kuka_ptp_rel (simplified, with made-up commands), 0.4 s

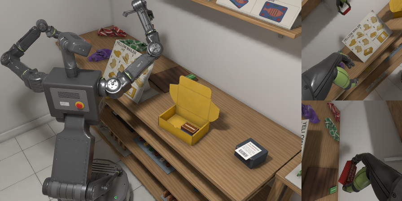R joints 120 41 -73 72 67 -102 4, 551 -341 1250, 7 -40 -91, 99 16 0, 74, tips 15 2 125, 24 91 125, 7 92 125, -10 42 56, -22 42 51. L joints 93 59 -53 110 108 -81 0, 414 180 1124, 7 -11 -99, -54 83 -13, 40, tips 15 -19 124, 23 -74 125, 7 -74 125, -10 -40 66, -21 -39 60. Torso joints 349. Base. Camera -1215 -600 2022, 78 11 -61, 14 -99 0

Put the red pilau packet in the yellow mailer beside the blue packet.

R: GRIP(59.8)
L: GRIP(39.6)
SET_base({forward -2.9, left 27.5, turn_left -13.11})
